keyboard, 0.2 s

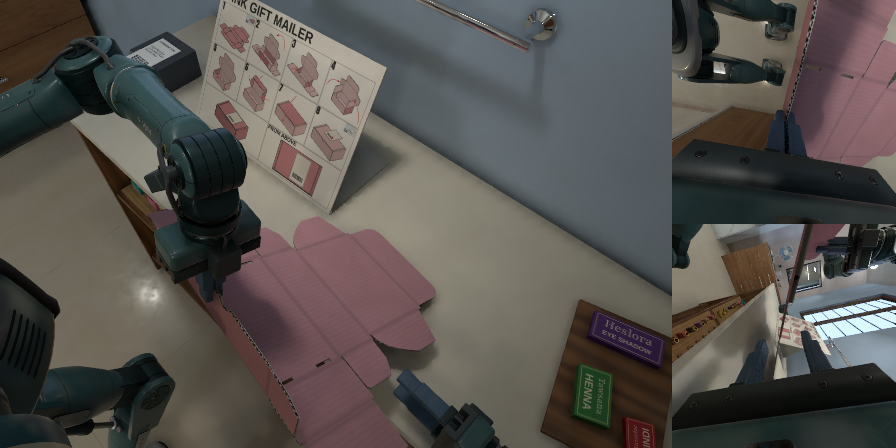R 95 684 222, -69 0 72, -1 -100 0, 46. L -164 558 308, -17 98 -14, 77 22 60, 2. Base. Camera 771, 0 80 59, 100 0 0

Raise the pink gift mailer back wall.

R> a18 r1 w21 q2 L> x2
